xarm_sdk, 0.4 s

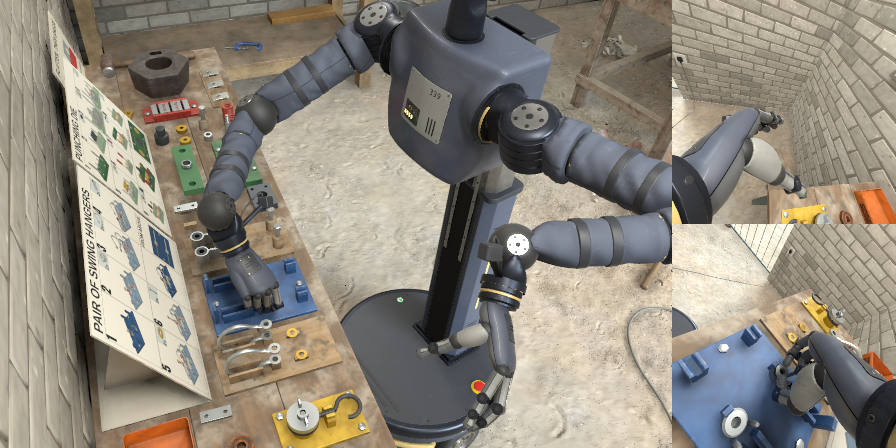R 520 46 19, -4 -1 -100, -16 99 0, 7, tips 18 31 106, 18 62 109, 7 45 65, -10 42 58, -22 41 52. L 448 483 247, 78 -13 -61, -4 -99 15, 96, tips 15 12 123, 21 -106 124, 4 -106 125, -13 -107 122, -28 -104 102. Base. Camera 864 797 1025, -41 -60 -69, -84 54 3
right.set_servo_cartesian([520.2, 45.7, 18.9, -179.9, -2.4, -170.6])
right.set_gripper_position(62)
right.move_thumb(18.1, 31.2, 106.3)
right.move_index(18.3, 61.6, 108.6)
right.move_middle(6.5, 44.7, 64.8)
right.move_ring(-9.8, 42.2, 57.6)
right.move_little(-21.7, 41.5, 52.1)
left.set_servo_cartesian([447.7, 483.1, 247.1, 165.8, -51.2, 8.6])
left.set_gripper_position(850)
left.move_thumb(15.0, 12.0, 123.1)
left.move_index(21.1, -105.7, 124.2)
left.move_middle(4.0, -106.2, 125.3)
left.move_ring(-12.6, -106.9, 121.5)
left.move_little(-28.2, -104.4, 102.2)
base.move(0.0, 0.0, 0.0)

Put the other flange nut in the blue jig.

right.set_servo_cartesian([520.3, 45.7, 16.0, -179.8, -2.3, -170.7])
right.set_gripper_position(37)
right.move_thumb(18.0, 32.2, 105.3)
right.move_index(18.2, 58.7, 107.6)
right.move_middle(6.5, 43.7, 66.3)
right.move_ring(-9.8, 41.7, 59.1)
right.move_little(-20.7, 40.5, 53.6)
left.set_servo_cartesian([447.6, 483.0, 247.1, 165.8, -51.2, 8.6])
base.move(0.2, 0.0, 0.0)
